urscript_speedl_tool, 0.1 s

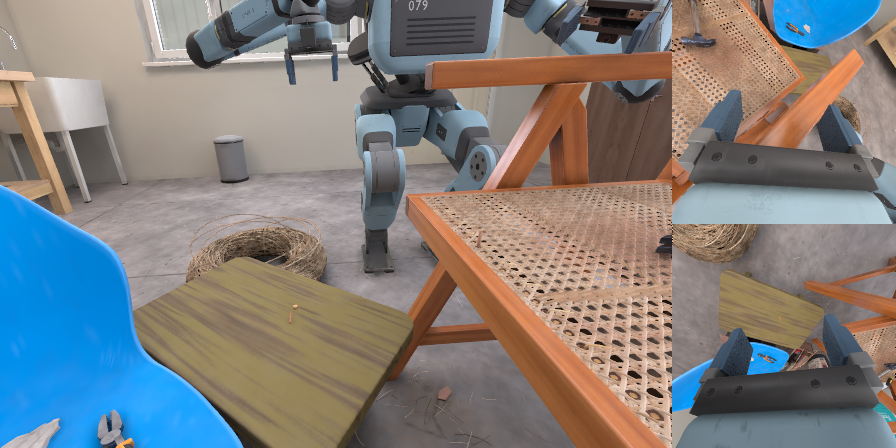R -50 -35 802, 3 100 2, 100 -3 -2, 88. L 450 -73 618, -72 51 -47, -65 -25 71, 94. Camera 687, -2 38 92, 100 4 0

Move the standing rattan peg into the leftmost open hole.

speedl(in_tool([-0.120, 0.050, 0.046, -0.27, 0.18, 0.59]), a=5) # right
rq_move(27) # right
speedl(in_tool([0.000, 0.000, 0.000, 0.00, 0.00, 0.00]), a=5) # left
rq_move(0) # left
